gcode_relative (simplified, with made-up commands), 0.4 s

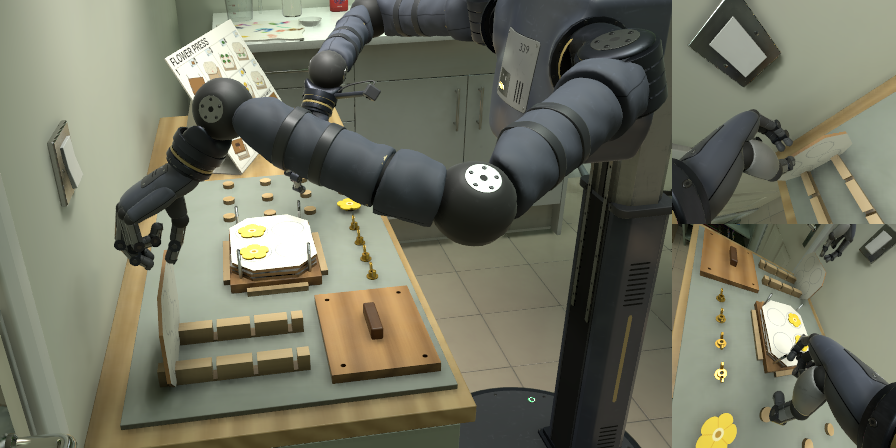R 454 -125 89, 1 0 -100, 61 79 1, 33, tips 15 14 109, 15 81 110, 6 43 74, -10 40 66, -22 39 59. L 702 251 182, 0 0 -100, -100 2 0, 14, tips 15 -33 124, 24 -62 125, 6 -61 125, -10 -40 66, -21 -39 60. Base. Camera 594 1087 635, -13 -88 -46, -99 17 -3

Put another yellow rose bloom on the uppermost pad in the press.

T1 G91 G1 X-65.5 Y-43.0 Z-39.6 A-0.3 B0.1 C0.4 S33.4
T2 G91 G1 X0.0 Y0.0 Z0.0 A0.0 B0.0 C0.0 S14.3
